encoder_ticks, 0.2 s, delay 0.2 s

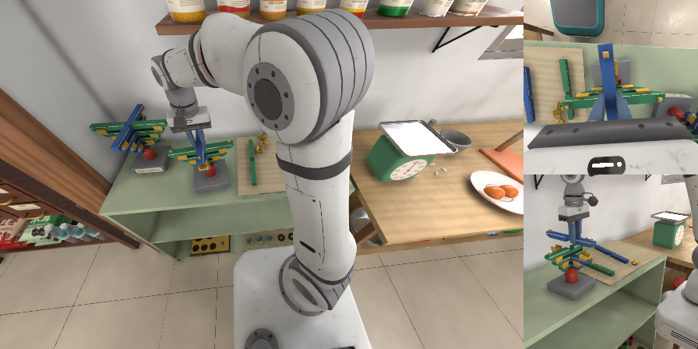R joints -37 15 96 0 69 30, 459 301 218, 1 0 -100, -13 99 0, 19. Torso joints 385. Base. Camera -1 142 610, 62 -7 -78, -11 -99 0
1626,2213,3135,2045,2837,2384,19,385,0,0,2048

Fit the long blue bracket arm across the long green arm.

1623,2217,3138,2047,2829,2386,0,385,0,0,2048
